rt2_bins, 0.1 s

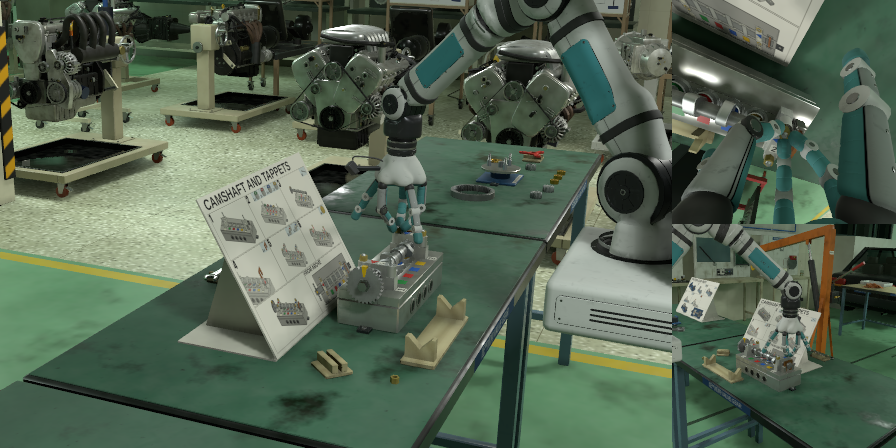R 549 -229 131, 0 0 -100, -47 -88 0, 9, tips 0 -12 146, 96 -31 142, 8 11 146, -7 10 146, -93 -31 144. Base. Camera -54 1502 674, 38 -88 -29, -92 -40 3

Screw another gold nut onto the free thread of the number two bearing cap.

0 129 128 128 128 128 89 255 128 128 128 128 128 128 128 128 128 128 128 128 128 128 128 128 128 128
